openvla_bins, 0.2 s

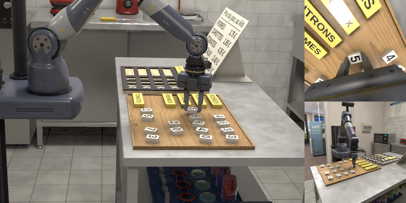R 140 21 1744, -4 95 32, 96 12 -25, 35. Base. Camera 594, 4 -95 -31

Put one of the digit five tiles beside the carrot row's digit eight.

128 110 135 128 124 127 60 128 128 128
